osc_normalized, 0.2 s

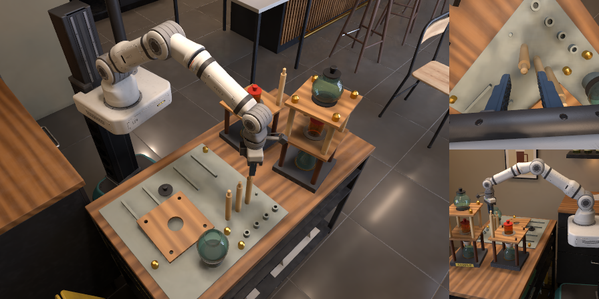R 742 -12 219, 0 0 -100, 64 -77 0, 37. Camera 1094 -644 1082, -40 55 -73, 79 61 2

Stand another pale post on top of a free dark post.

[0.002, -0.002, -0.041, 0.000, 0.000, 0.000, 0.33]
